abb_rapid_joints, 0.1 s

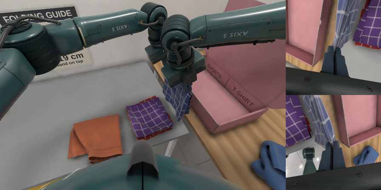R joints 108 27 -108 108 -89 96 -121, 434 -149 988, 12 -37 -92, 30 -87 39, 3. L joints 92 3 -90 63 -85 69 79, 551 -103 985, 12 -35 -93, -31 87 -38, 3. Torso joints 390. Base. Head 0 48. Camera 109 -1 1316, 67 0 -74, 0 -100 0
T_ROB_R: MoveAbsJ [108.0,26.9,-107.9,107.7,-88.8,96.0,-121.1], vmax, fine, tool0;
T_ROB_R: g_MoveTo 2.8;
T_ROB_L: MoveAbsJ [91.5,2.6,-89.7,63.3,-84.8,69.2,79.4], vmax, fine, tool0;
T_ROB_L: g_MoveTo 2.8;
Set_torso [389.7];
Set_base [0.0,0.0,0.0];
Set_head [-0.1,48.0];

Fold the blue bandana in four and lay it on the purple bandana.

T_ROB_R: MoveAbsJ [108.0,26.7,-107.9,107.6,-88.7,96.1,-121.1], vmax, fine, tool0;
T_ROB_R: g_MoveTo 3.3;
T_ROB_L: MoveAbsJ [91.5,2.7,-89.7,63.4,-84.8,69.1,79.3], vmax, fine, tool0;
T_ROB_L: g_MoveTo 3.3;
Set_base [0.2,-2.0,-0.1];
